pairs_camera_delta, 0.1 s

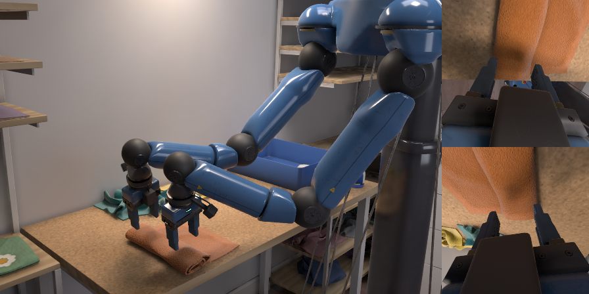R -217 203 1296, 1 84 54, -69 40 -60, 58. L -97 235 1180, 0 84 55, 69 -40 60, 59. Base. Camera 615, 1 -97 -26

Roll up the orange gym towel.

R: position x=-13 y=+3 z=-13 rotation rx=+1.5 ry=+0.3 rz=-1.1 | L: position x=-14 y=+4 z=-12 rotation rx=+1.2 ry=+0.4 rz=-1.3 | base forward=+0 left=+0 turn_left=+0.0
